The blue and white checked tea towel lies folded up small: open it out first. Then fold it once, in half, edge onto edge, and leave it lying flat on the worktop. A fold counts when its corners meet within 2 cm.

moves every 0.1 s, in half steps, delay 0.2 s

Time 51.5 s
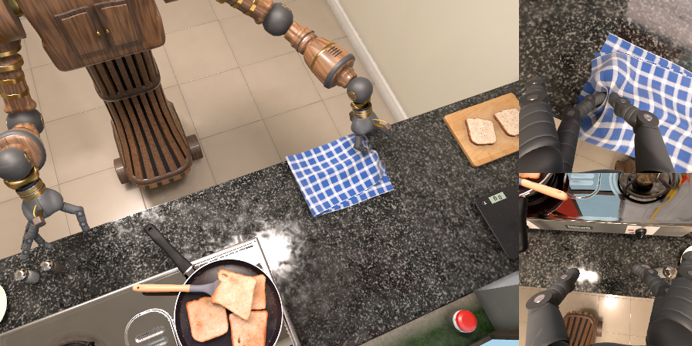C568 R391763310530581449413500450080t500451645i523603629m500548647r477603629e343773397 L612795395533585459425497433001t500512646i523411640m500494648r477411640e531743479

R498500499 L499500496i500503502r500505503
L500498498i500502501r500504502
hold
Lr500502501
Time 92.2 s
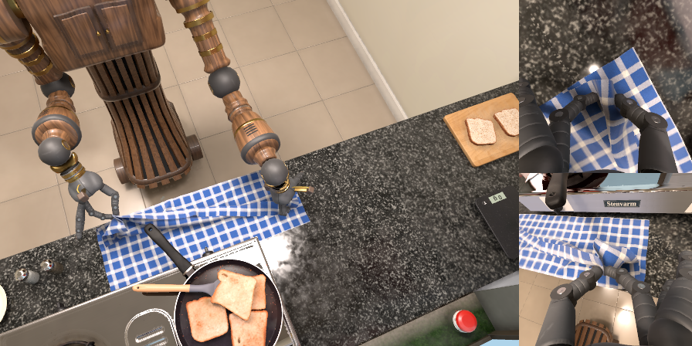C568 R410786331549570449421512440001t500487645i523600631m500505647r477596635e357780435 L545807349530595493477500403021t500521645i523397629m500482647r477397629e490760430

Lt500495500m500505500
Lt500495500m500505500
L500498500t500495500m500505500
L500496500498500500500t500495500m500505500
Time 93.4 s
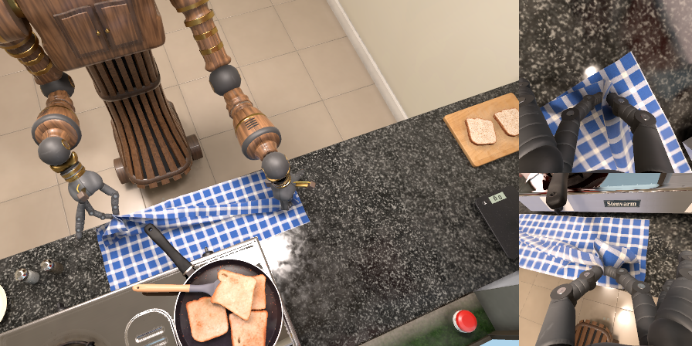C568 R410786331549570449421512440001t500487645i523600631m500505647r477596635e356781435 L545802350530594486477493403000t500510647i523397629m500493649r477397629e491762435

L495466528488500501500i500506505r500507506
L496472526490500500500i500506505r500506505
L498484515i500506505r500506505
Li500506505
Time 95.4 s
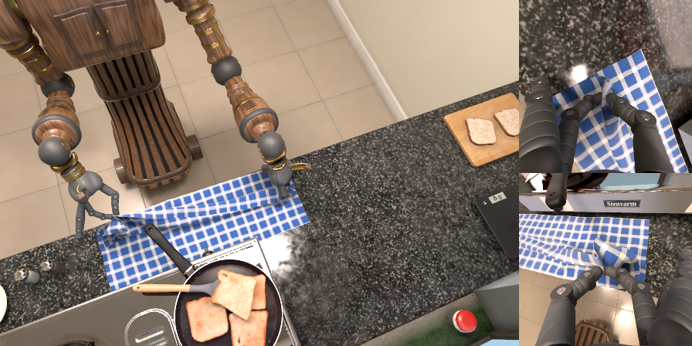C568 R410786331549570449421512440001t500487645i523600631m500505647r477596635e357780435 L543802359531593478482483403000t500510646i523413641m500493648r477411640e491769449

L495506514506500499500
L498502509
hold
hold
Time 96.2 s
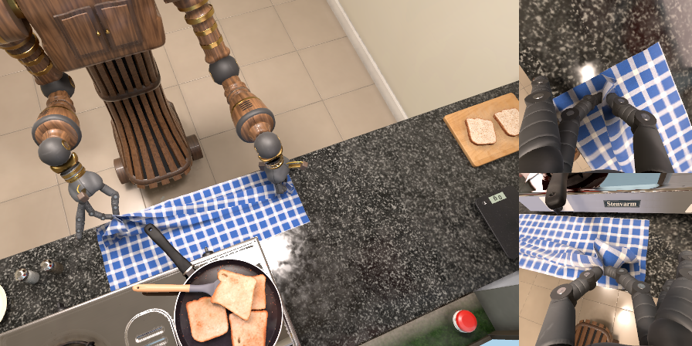C568 R410786331549570449421512440001t500487645i523600631m500505647r477596635e356780435 L541805363532593484482489402000t500510646i523413641m500493648r477411640e489770449

R514510472505502503500 L495506512516488515500
R520514464505502505500 L499510511515488513500
R521516460505502505500 L500508508511486512500
R520516462505502505500 L499504506506486509500
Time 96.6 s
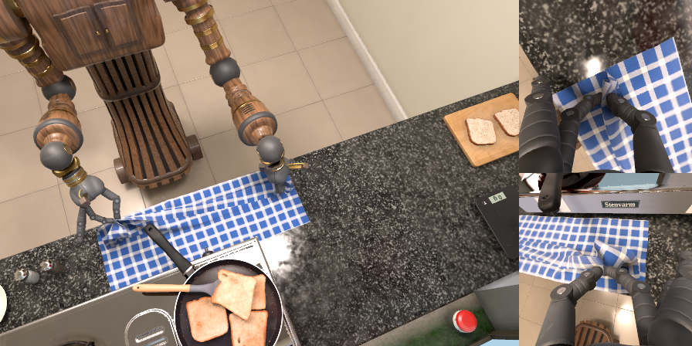C568 R412788326548572450420512442001t500487645i523600631m500505647r477596635e360780429 L540806365524597495490498401000t500510646i523413641m500493648r477411640e491767444

R511508477 L499500504503492505500
hold
hold
R496498501
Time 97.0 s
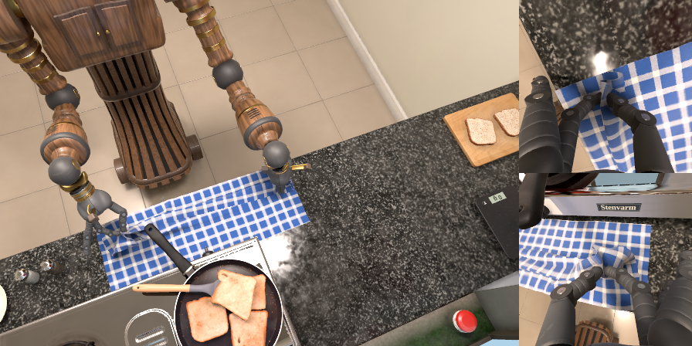C568 R416790320545575452419512443001t500487645i523600631m500505647r477596635e363779423 L540807366519598501498502400000t500510646i523413641m500493648r477411640e493766442

hold
R498500500
R500500500502500500500
hold
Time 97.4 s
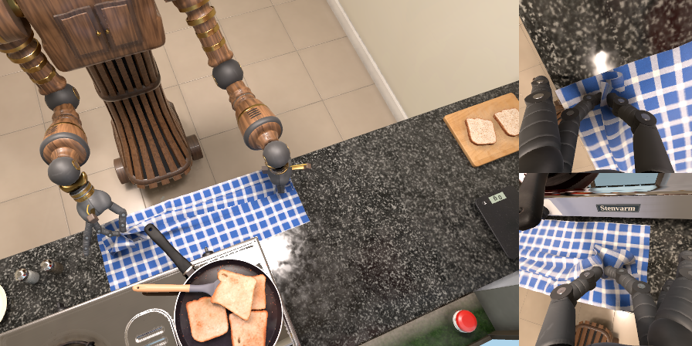C568 R416790320545575451419512443001t500487645i523600631m500505647r477596635e363779423 L540807366519598501498502400000t500510646i523413641m500493648r477411640e493766442

hold
hold
R499498504
hold
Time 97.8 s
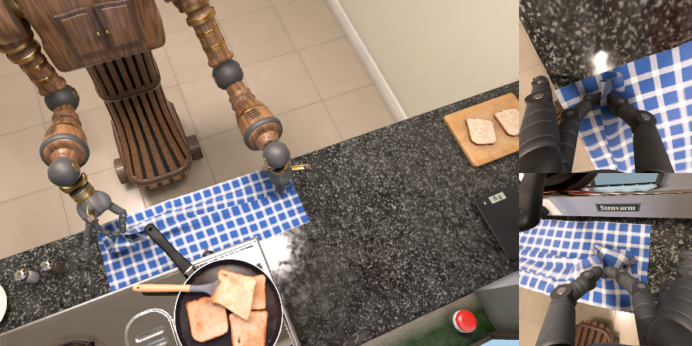C568 R416790319545575452419513443001t500487645i523600631m500505647r477596635e363779422 L540807366519598501498502400000t500510646i523413641m500493648r477411640e493766442

hold
hold
hold
hold
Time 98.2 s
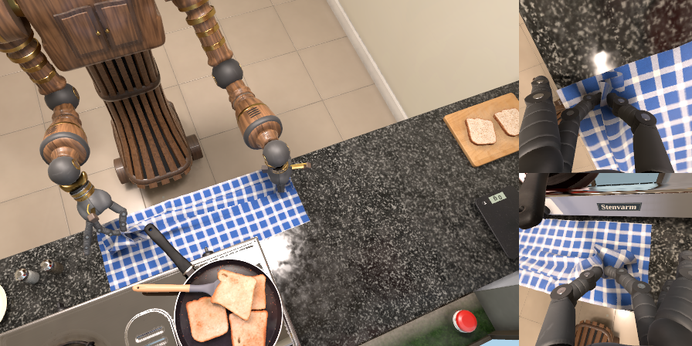C568 R416790320545575452419513443001t500487645i523600631m500505647r477596635e363779423 L540807367519598501498502400000t500510646i523413641m500493648r477411640e493766442

R508506482502502501500 L503496489498496499500
R515514461505502505500 L511494477496492499500
R521516452506502507500 L516494471494492499500
R523514449503502505500 L519494467492496500500
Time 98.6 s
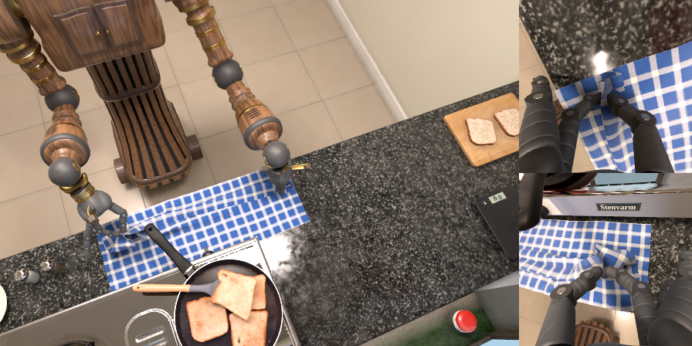C568 R417791317544576453418513444001t500487645i523600631m500505647r477596635e364778418 L540807365519598500500501400000t500510646i523413641m500493648r477411640e493765440

R523510451503502505500 L518492465491498498500
R519508452503504505500 L516490465
R516508457503504503500 L513492468495500497500
R515508459503502503500 L514494472495500497500
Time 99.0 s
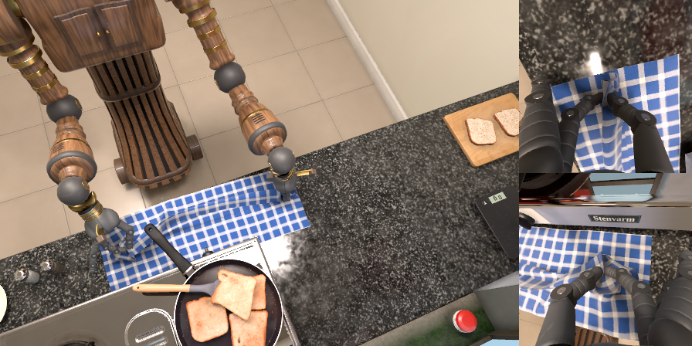C568 R422795306540580455417511446001t500487645i523600631m500505647r477596635e369774407 L544806357520598496503495400000t500510646i523413641m500493648r477411640e495761434

R516506465 L511500479
R514504474501500504500 L509500485
R507502488 L505500495
L502496500498500500500
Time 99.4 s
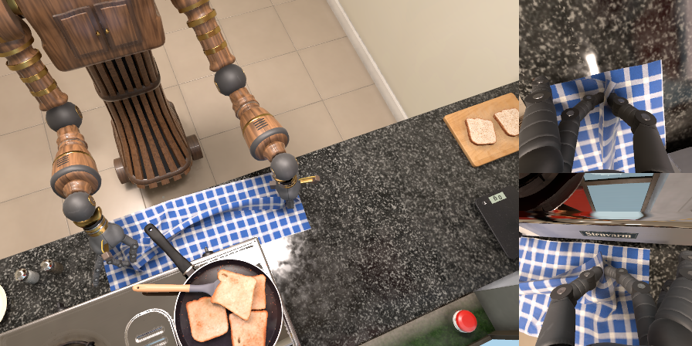C568 R424796298538581456416510447001t500487645i523600631m500505647r477596635e371771401 L547805351521598494502493400000t500510646i523413641m500493648r477411640e495758431

L499498502
hold
hold
hold
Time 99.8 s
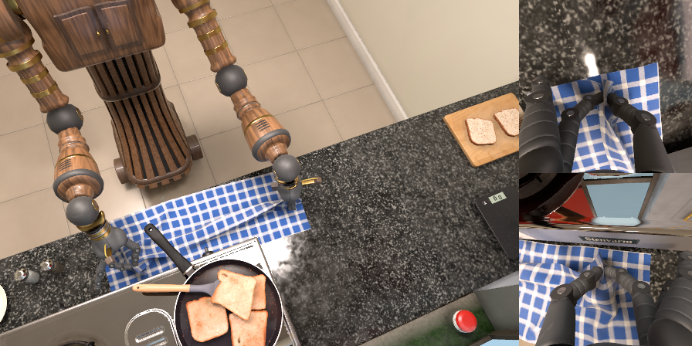C568 R426797297537582456416509447001t500487645i523600631m500505647r477596635e372770399 L547805351521598493503493400000t500510646i523413641m500493648r477411640e496757430

R500500500 L498498500
R498498500500502500500 L498496500
hold
R498502499 L497500497
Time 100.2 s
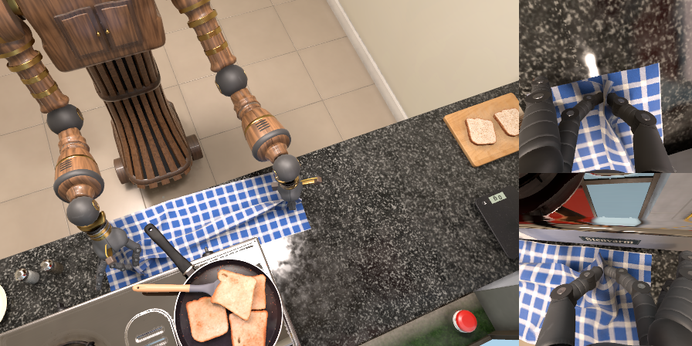C568 R426797297537582456416509447001t500487645i523600631m500505647r477596635e372770399 L548805351521598493503493400000t500510646i523413641m500493648r477411640e496757431

R498502499
hold
hold
L500498502
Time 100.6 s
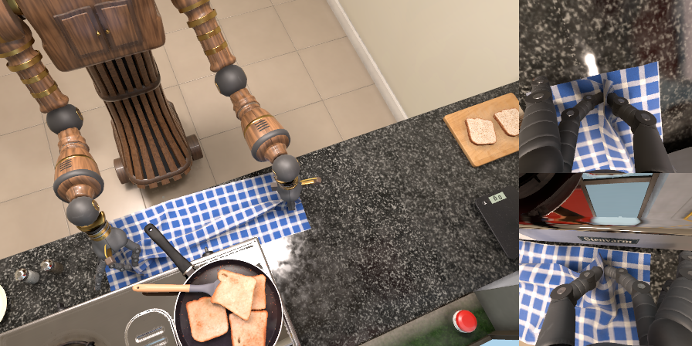C568 R425797296536582456415509448001t500487645i523600631m500505647r477596635e372770399 L547805350521598493502493400000t500510646i523413641m500493648r477411640e495757430

L499502502502500500500
L498508507506500501500
L497510511508500500500
L495508514510500500500
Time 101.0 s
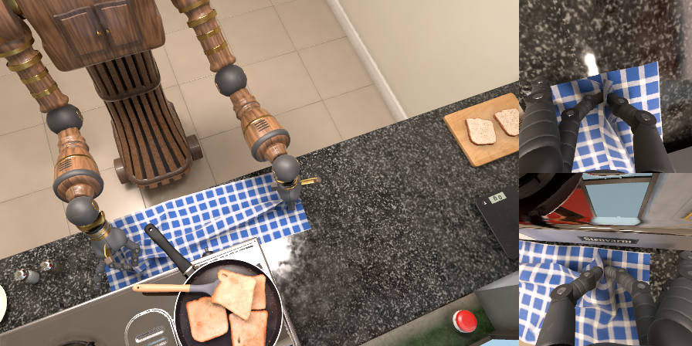C568 R425797296536582456415509448001t500487645i523600631m500505647r477596635e372770399 L547805351521598494502493400000t500510646i523413641m500493648r477411640e495757430

L495508512508500500500
R500498500 L496506507506500501500
hold
L500500502
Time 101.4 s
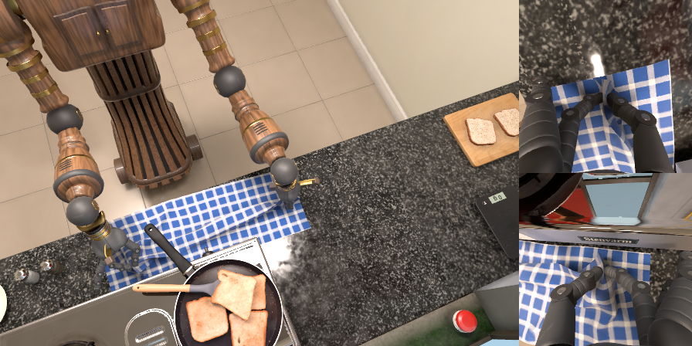C568 R425797296536582456415509448001t500487645i523600631m500505647r477596635e372770399 L546807353521598500502500400000t500510646i523413641m500493648r477411640e494757429

hold
R499498502
L500500502
R504500499
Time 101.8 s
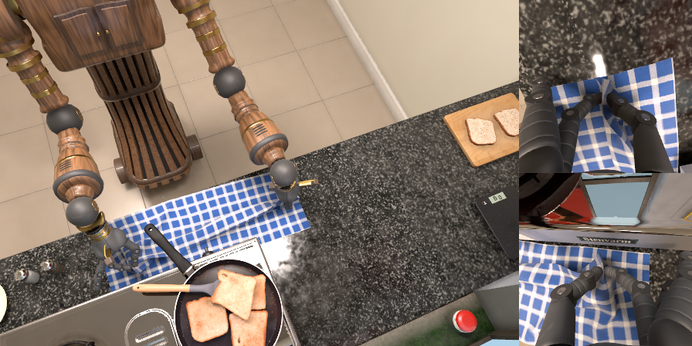C568 R425797296536582456415509448001t500487645i523600631m500505647r477596635e372770399 L546808353521598502502501400000t500510646i523413641m500493648r477411640e494757428

L502500500
hold
L500498500t500483491i500497498m500527484r500499499
L498500499t500498496i500492494m500509493r500496497
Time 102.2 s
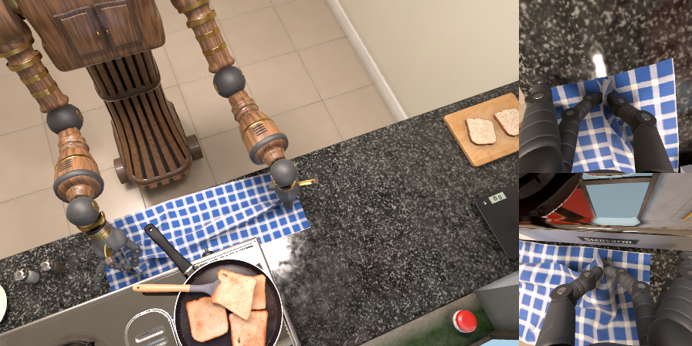C568 R426797296536582456415509447001t500487645i523600631m500505647r477596635e372770399 L546808353521598502503501400000t500510646i523413641m500493648r477411640e494757429

L499500496t500517499i500486489m500484498r500492494
R498500500 L499500494t500521500i500487490m500474499r500484487
L499500494t500527500m500470500
L499498494t500517500i500493494m500482500r500489491
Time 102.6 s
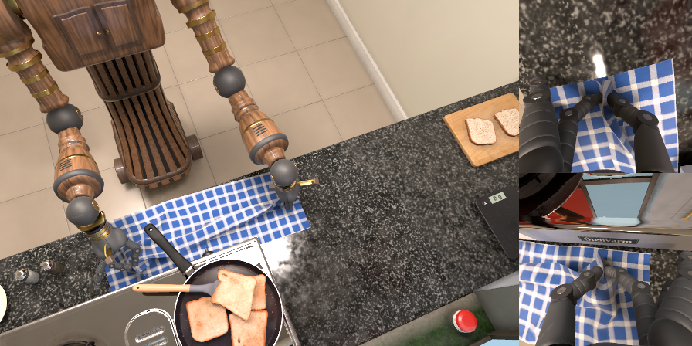C568 R426797296536582456415509448001t500487645i523600631m500505647r477596635e372770399 L546808353521598502503501400001t500512644i523409639m500493646r477411640e494757428

L501498496t500509500m500493500
R500498500 L501500496i500497497
L499500496i500496497m500501500r500499499
L499500494m500501500
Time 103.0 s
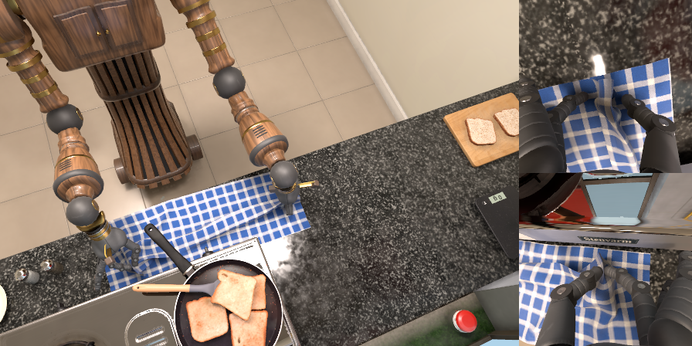C568 R425797296536582456415509448001t500487645i523600631m500505647r477596635e372770399 L546808352521598502503501400050t500534645i523400632m500466646r477398630e494756427

Li500497497
L499498496i500499499
L499498496
R500498502 L501498496500500500500
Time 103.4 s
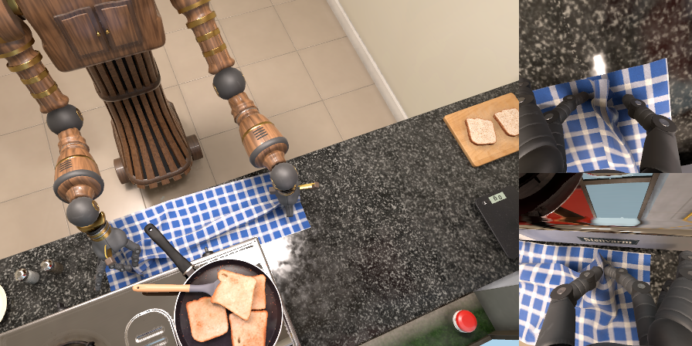C568 R426797296536582456415509447001t500487645i523600631m500505647r477596635e372770399 L546808351521598502503502400051t500535645i523398629m500467646r477398629e494755426

R498500499 L498500492
L498500492
L499496496
L500488500
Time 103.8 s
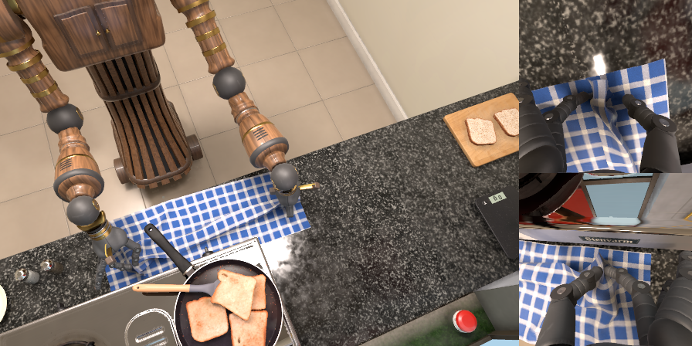C568 R426797296536582456415509448001t500487645i523600631m500505647r477596635e372770399 L546808350521598502503501400050t500535645i523397629m500467646r477397629e494754425

L500478502
L501468506
R502500500 L504462509
L503458514
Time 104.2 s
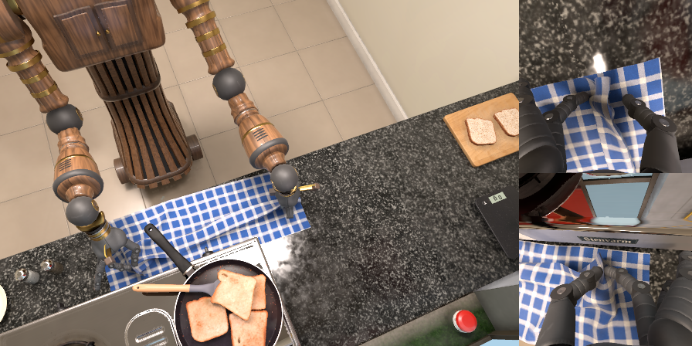C568 R425797296536582456415509448001t500487645i523600631m500505647r477596635e372770399 L546805349521598502503502400050t500535645i523397629m500467646r477397629e494753424

L503464514
L502482508
L500494502
hold
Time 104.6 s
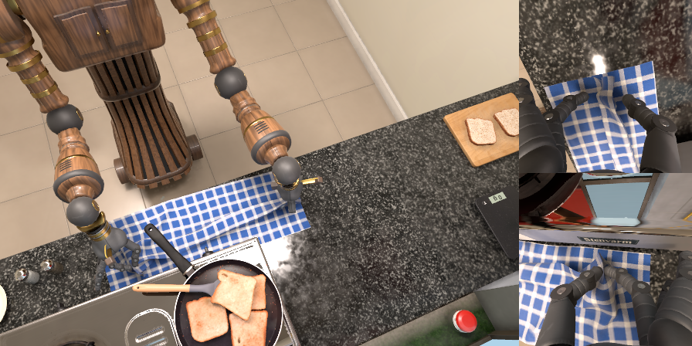C568 R426797296536582456415509448001t500487645i523600631m500505647r477596635e372770399 L547797351521598502503501400050t500535645i523397629m500467646r477397629e496754426

hold
R499498502 L499498502
R502498501 L500500502
L502502501
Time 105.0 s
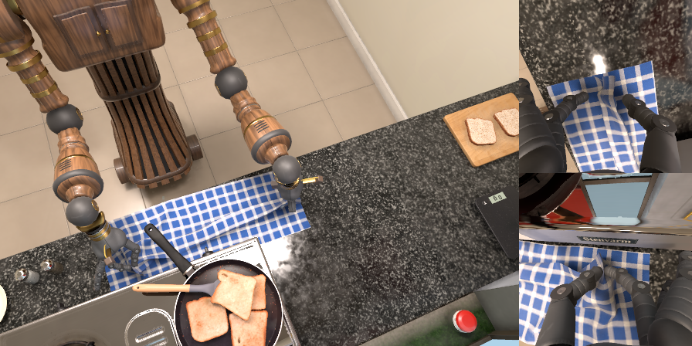C568 R425797296536582456415509448001t500487645i523600631m500505647r477596635e372770399 L546797351521598502503501400050t500535645i523397629m500467646r477397629e496754426

hold
hold
hold
R498500500
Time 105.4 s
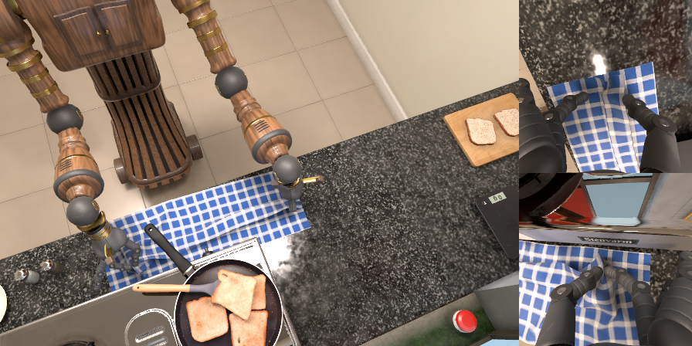C568 R426797296536582456415509447001t500487645i523600631m500505647r477596635e372770399 L547797352521598502503502400050t500535645i523397629m500467646r477397629e496754426

R496500501 L498498499
R498500500
hold
hold
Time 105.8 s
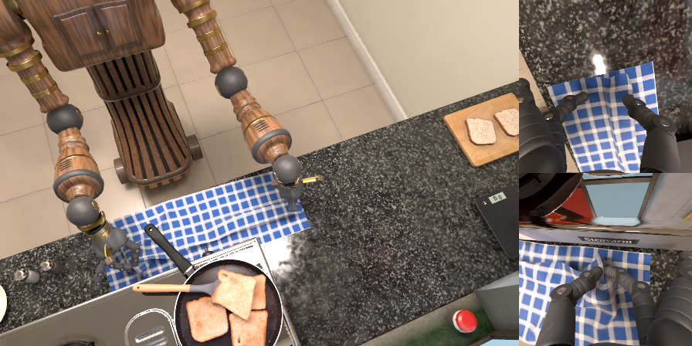C568 R425797296536582456415509448001t500487645i523600631m500505647r477596635e372770399 L547797352521598502503502400050t500535645i523397629m500467646r477397629e496754426

hold
hold
L500500500
L499500496
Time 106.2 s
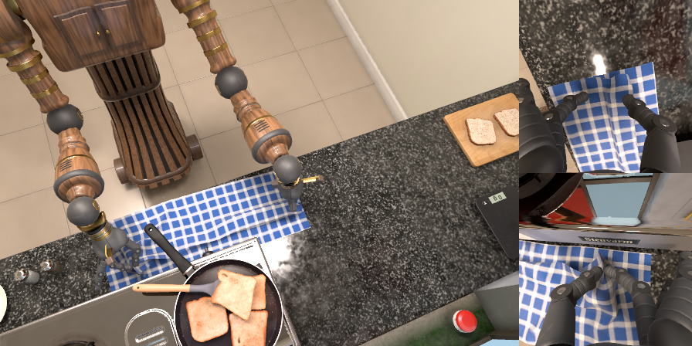C568 R426797297536582456415509447001t500487645i523600631m500505647r477596635e372770399 L547797352521598502503501400050t500535645i523397629m500467646r477397629e496754426

hold
hold
hold
hold
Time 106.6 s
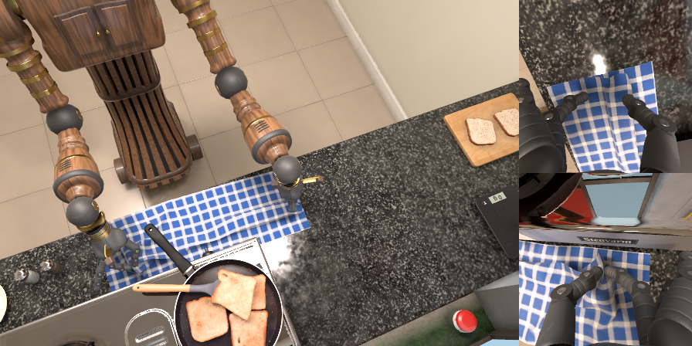C568 R425797296536582456415509448001t500487645i523600631m500505647r477596635e372770399 L547797351521598502503502400050t500535645i523397629m500467646r477397629e496754426

L514500505492500510500
R502500501 L527500510482502521500
L534500512479502524500
L531500511477502524500
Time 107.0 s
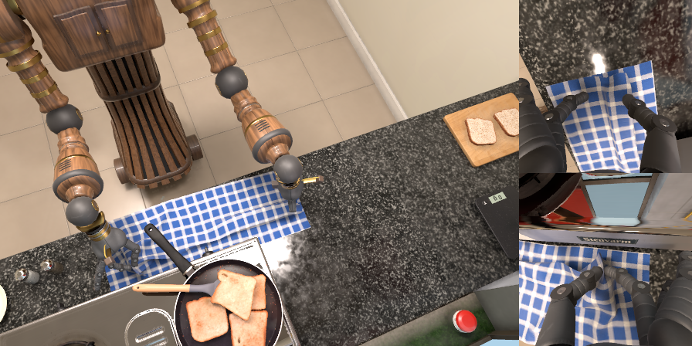C568 R425797296536582456415509448001t500487645i523600631m500505647r477596635e372770399 L548797351518598500503499400050t500535645i523397629m500467646r477397629e497753427

L531500509477502524500
L527498510479502524500
R498498500 L529496507480502526500
R502498500 L533500508480502526500
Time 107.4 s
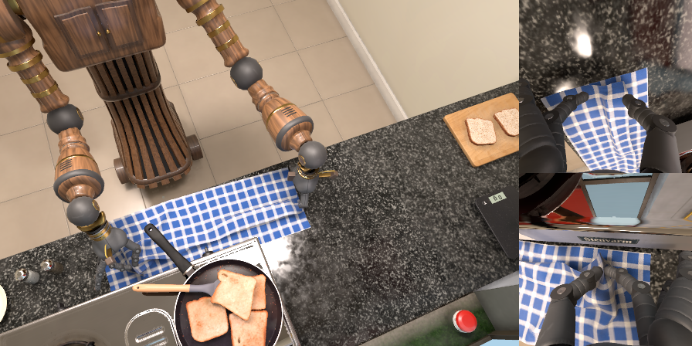C568 R425797296536582456415509448001t500487645i523600631m500505647r477596635e372770399 L554797353500599484502484401050t500535645i523397629m500467646r477397629e508752434

L533502508479500524500
L531502509479500524500
L529500509477502524500
L527498508479502522500
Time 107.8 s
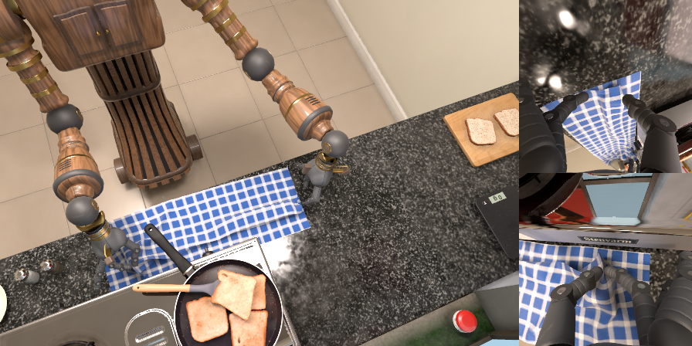C568 R426797296536582456415509447001t500487645i523600631m500505647r477596635e372770399 L560797354481593469506469405050t500535645i523397629m500467646r477397629e517747439

R498500500 L516500504489500513500
hold
L498500499
hold
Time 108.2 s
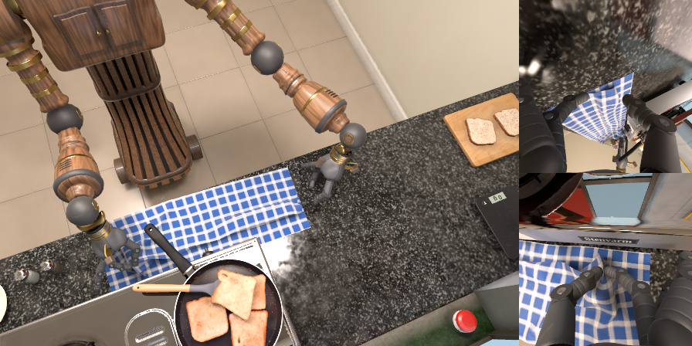C568 R426797296536582456415509447001t500487645i523600631m500505647r477596635e372770399 L566797356467584457511458410050t500535645i523397629m500467646r477397629e522741439

R498498500
hold
L499498504498500500500
R500498500 L499498504
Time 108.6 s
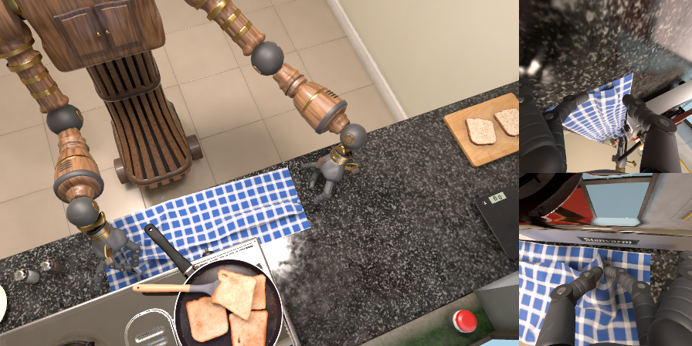C568 R426797296536582456415509447001t500487645i523600631m500505647r477596635e372770399 L566797356468584457511458410050t500535645i523397629m500467646r477397629e522741440

R498500499 L498500500
L497500497
L498500499
hold
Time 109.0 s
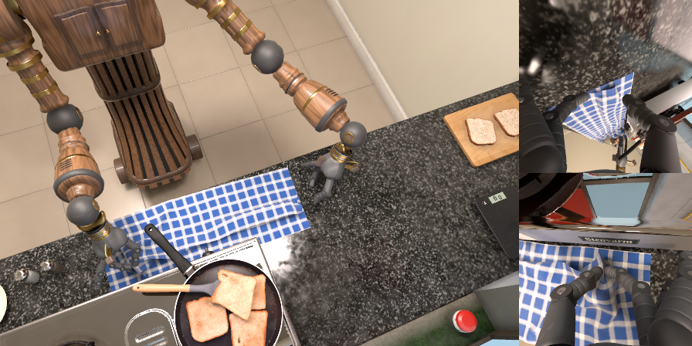C568 R425797296536582456415509448001t500487645i523600631m500505647r477596635e372770399 L565797356467584456511457410050t500535645i523397629m500467646r477397629e522741440

L498500499504502493500
L494500491512504483500
L488500486517504475500
L486498487516506471500
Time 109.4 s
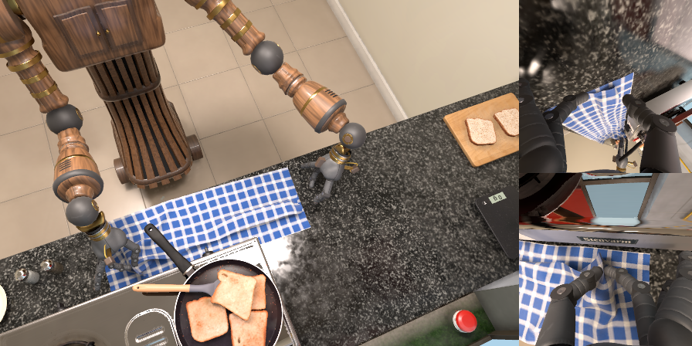C568 R426797296536582456415509448001t500487645i523600631m500505647r477596635e372770399 L565797356469585458509458410050t500535645i523397629m500467646r477397629e522742440

R500498502 L488496486515506470500
L493498487516504471500
R504500499 L493502487516504473500
L490502486518504471500
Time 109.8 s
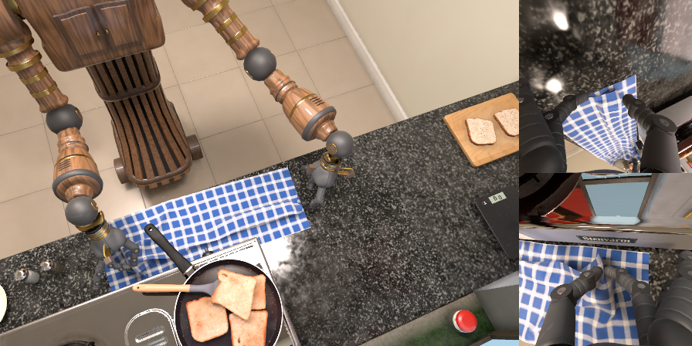C568 R425797297536582456415509448001t500487645i523600631m500505647r477596635e372770399 L563797352489595471496470405050t500535645i523397629m500467646r477397629e515746435

L488500484518504471500
L486500483516504471500
L488500484516506471500
L488500484518506471500
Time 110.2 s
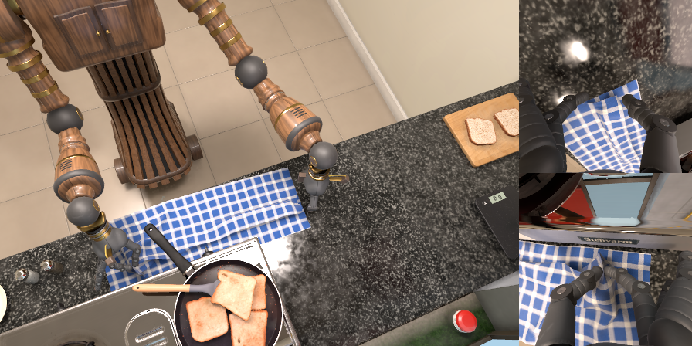C568 R426797296536582456415509447001t500487645i523600631m500505647r477596635e372770399 L562798350506598482490483402050t500535645i523397629m500467647r477397629e509748431

L487502482518504471500
L486504485516504471500
R499496502 L486512485513504476500
L486532485509504485500
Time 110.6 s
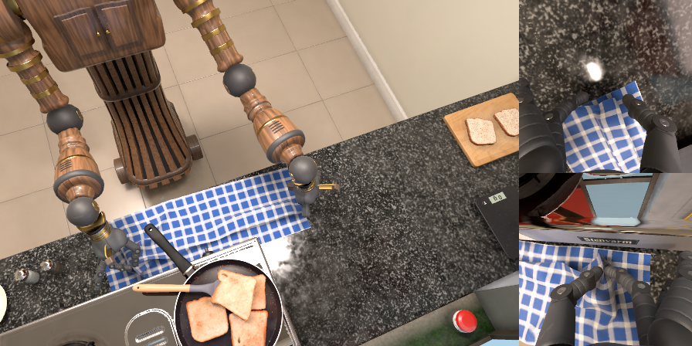C568 R426797296536582456415509447001t500487645i523600631m500505647r477596635e372770399 L560799346527596494484498401050t500535645i523397629m500467647r477397629e501749424

L486540485
L492538492501500498500
L497524503
L494510516
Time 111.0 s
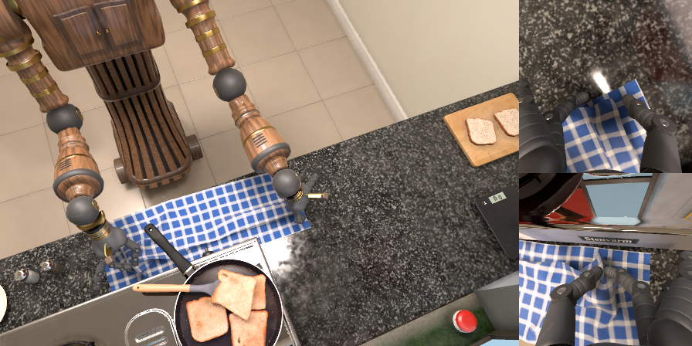C568 R426797296536582456415509448001t500487645i523600631m500505647r477596635e372770399 L557805343538593500482507402050t500535645i523397629m500467646r477397629e494748419

R499498502 L493500522498500500500
L492500527
L494500526
L494500526
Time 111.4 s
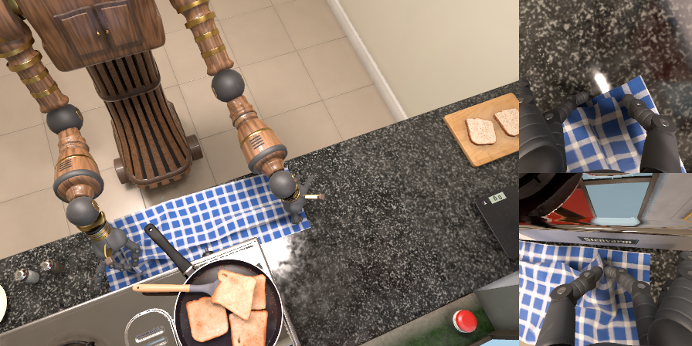C568 R425797296536582456415509448001t500487645i523600631m500505647r477596635e372770399 L555807346538592499482507402050t500535645i523397629m500467646r477397629e493753424

L495498522
L494498516
L498496509
L501494504
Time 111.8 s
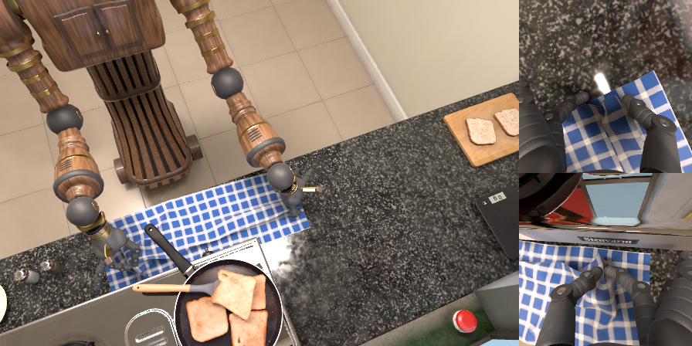C568 R425797296536582456415509448001t500487645i523600631m500505647r477596635e372770399 L554807351538592499482507402050t500535645i523397629m500467646r477397629e493758428

L505484497
R500498502 L511470493
R500498500 L515466494502502508500
R502498500 L519474502503506522500
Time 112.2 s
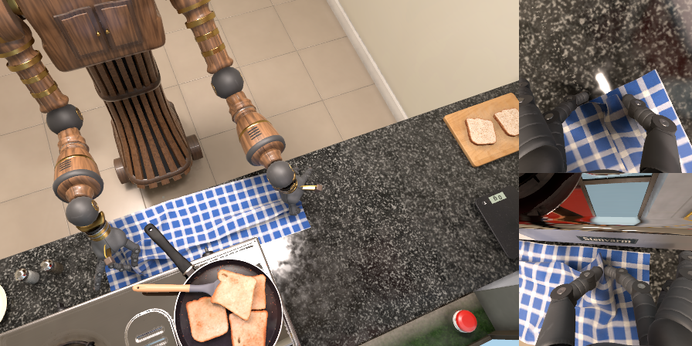C568 R425797296536582456415509448001t500487645i523600631m500505647r477596635e372770399 L554806351538592499482507402050t500535645i523397629m500467646r477397629e493757428

R504500499 L520480505501510531500
L518482506502512534500
L518480506502510534500
L516480506502510534500
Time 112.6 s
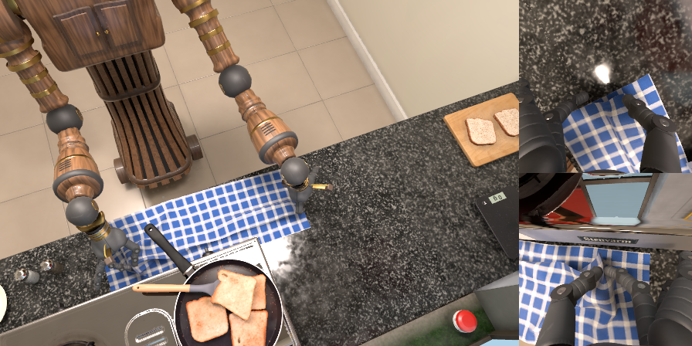C568 R426797296536582456415509447001t500487645i523600631m500505647r477596635e373770399 L558800351522598499475505403050t500535645i523397629m500467646r477397629e503748425

L512484505500508527500
L502492501501504512500
R498498500
hold
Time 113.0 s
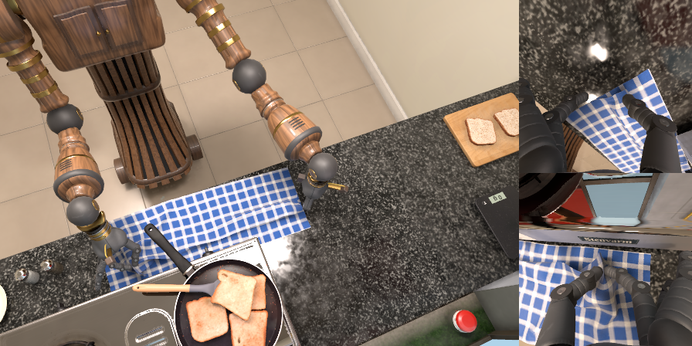C568 R426797296536582456415509448001t500487645i523600631m500505647r477596635e372770399 L561797352501600500469500405050t500535645i523397629m500467646r477397629e509739422

L500498500
R499498502
L500498500
L498498499
